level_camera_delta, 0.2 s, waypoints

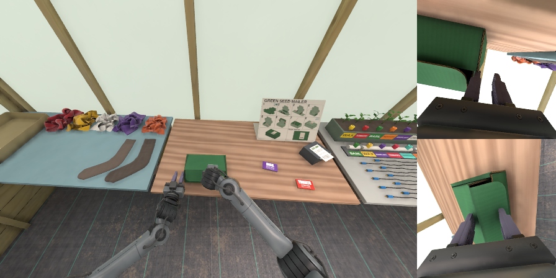R 22 683 383, 5 82 57, -6 58 -81, 51. L -160 711 389, 9 19 98, -100 1 9, 26. Base. Camera 800, 0 74 68, 100 0 0

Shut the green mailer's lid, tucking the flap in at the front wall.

R499509486500501500505 L500505498498500501499 B500500500
